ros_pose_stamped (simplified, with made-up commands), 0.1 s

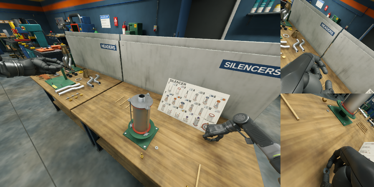R 426 -499 10, 1 -1 -100, 28 96 0, 5, tips 18 32 107, 19 60 108, 6 44 65, -10 41 58, -21 41 52. L 591 311 470, 32 -88 -34, -94 -34 0, 7, tips 18 -31 107, 18 -63 108, 7 -44 74, -10 -40 66, -22 -39 59. Base. Head -5 31. Camera 108 -9 628, 82 -7 -56, -9 -100 0
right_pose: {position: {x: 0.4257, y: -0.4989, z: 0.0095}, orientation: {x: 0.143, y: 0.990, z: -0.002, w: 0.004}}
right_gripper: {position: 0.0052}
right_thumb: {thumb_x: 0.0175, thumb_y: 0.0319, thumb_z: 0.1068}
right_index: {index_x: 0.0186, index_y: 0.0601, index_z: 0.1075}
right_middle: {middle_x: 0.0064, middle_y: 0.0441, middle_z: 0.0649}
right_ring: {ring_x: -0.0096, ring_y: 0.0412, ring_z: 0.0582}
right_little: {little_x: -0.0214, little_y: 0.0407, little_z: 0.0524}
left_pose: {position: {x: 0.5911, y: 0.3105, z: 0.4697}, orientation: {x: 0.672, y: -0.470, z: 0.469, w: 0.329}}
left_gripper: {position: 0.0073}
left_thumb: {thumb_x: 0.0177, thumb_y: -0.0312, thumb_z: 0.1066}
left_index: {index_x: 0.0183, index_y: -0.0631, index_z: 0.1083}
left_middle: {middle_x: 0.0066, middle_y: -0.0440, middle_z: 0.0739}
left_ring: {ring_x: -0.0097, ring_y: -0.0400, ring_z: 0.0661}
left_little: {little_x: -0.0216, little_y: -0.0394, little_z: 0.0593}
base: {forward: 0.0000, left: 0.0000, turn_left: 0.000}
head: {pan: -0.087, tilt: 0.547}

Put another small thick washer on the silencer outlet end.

right_pose: {position: {x: 0.4258, y: -0.4893, z: 0.0306}, orientation: {x: 0.148, y: 0.989, z: -0.002, w: 0.004}}
right_gripper: {position: 0.0000}
right_thumb: {thumb_x: 0.0180, thumb_y: 0.0345, thumb_z: 0.1047}
right_index: {index_x: 0.0192, index_y: 0.0560, index_z: 0.1057}
right_middle: {middle_x: 0.0064, middle_y: 0.0446, middle_z: 0.0647}
right_ring: {ring_x: -0.0096, ring_y: 0.0416, ring_z: 0.0578}
right_little: {little_x: -0.0210, little_y: 0.0406, little_z: 0.0524}
left_pose: {position: {x: 0.5911, y: 0.3107, z: 0.4696}, orientation: {x: 0.671, y: -0.470, z: 0.469, w: 0.329}}
left_gripper: {position: 0.0074}
left_thumb: {thumb_x: 0.0175, thumb_y: -0.0307, thumb_z: 0.1068}
left_index: {index_x: 0.0190, index_y: -0.0635, index_z: 0.1085}
left_middle: {middle_x: 0.0066, middle_y: -0.0440, middle_z: 0.0740}
left_ring: {ring_x: -0.0097, ring_y: -0.0400, ring_z: 0.0656}
left_little: {little_x: -0.0214, little_y: -0.0395, little_z: 0.0593}
base: {forward: -0.0002, left: 0.0001, turn_left: 0.000}
head: {pan: -0.086, tilt: 0.547}
